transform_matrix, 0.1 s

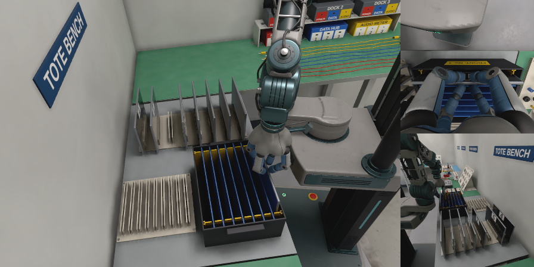R 260 194 152, 0 0 -100, 52 85 0, 18, tips 0 -19 156, 19 0 156, 0 18 157, -18 0 156. Base. Camera 347 710 795, 13 -70 -70, -99 -12 -7
matrix: -0.852 0.524 0.000 0.260 0.524 0.852 0.000 0.194 0.000 0.000 -1.000 0.152; gripper: 0.018; thumb: 0.000 -0.019 0.156; index: 0.019 0.000 0.156; middle: 0.000 0.018 0.157; ring: -0.018 0.000 0.156
base: 0.000 0.000 0.000

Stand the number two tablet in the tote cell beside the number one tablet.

matrix: -0.852 0.524 0.000 0.260 0.524 0.852 0.000 0.194 0.000 0.000 -1.000 0.155
